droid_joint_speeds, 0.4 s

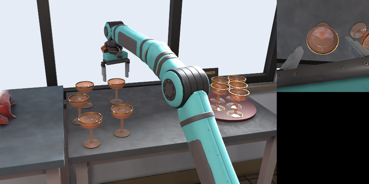R joints 9 34 52 0 93 -4, 969 -143 135, 0 0 -100, 9 100 0, 110. Camera -122 536 600, 74 -55 -39, -59 -80 1

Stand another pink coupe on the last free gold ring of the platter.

[0.00, -0.02, 0.14, 0.00, -0.13, 0.00, 0.00]
